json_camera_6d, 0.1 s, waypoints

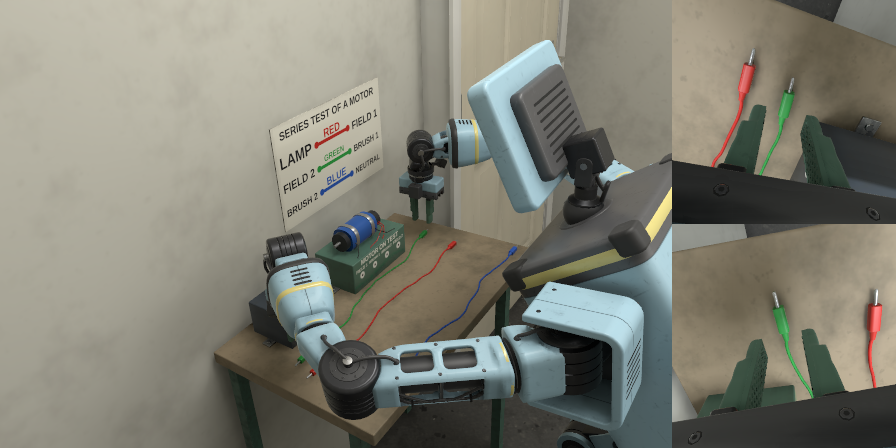R 237 -19 1672, 10 87 49, 83 20 -53, 32. L -74 237 1269, 9 88 47, -84 -19 51, 32. Base. Camera 872, -10 -87 -48
{"right": {"position": [0.237, -0.019, 1.672], "rotation": [0.553, -0.453, 0.699, 0.827, 0.200, -0.525], "gripper": 0.032}, "left": {"position": [-0.074, 0.237, 1.269], "rotation": [-0.540, 0.445, -0.714, -0.836, -0.189, 0.515], "gripper": 0.032}, "base": [0.000, 0.000, 0.000]}

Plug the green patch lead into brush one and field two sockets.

{"right": {"position": [0.239, -0.003, 1.681], "rotation": [0.554, -0.453, 0.699, 0.827, 0.199, -0.526], "gripper": 0.032}, "left": {"position": [-0.073, 0.254, 1.278], "rotation": [-0.542, 0.449, -0.710, -0.835, -0.193, 0.515], "gripper": 0.032}, "base": [0.000, 0.000, 0.000]}
